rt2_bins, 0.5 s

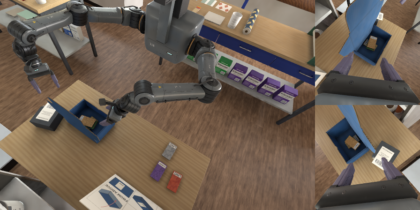R 681 -346 235, 21 42 -88, 89 -46 -1, 80. L 637 18 249, 24 -58 -78, -92 -39 1, 80. Base. Camera 853 360 944, -51 -20 -84, -53 84 12

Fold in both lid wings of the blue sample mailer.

0 129 127 129 127 129 129 37 163 169 110 140 132 134 38 128 128 128
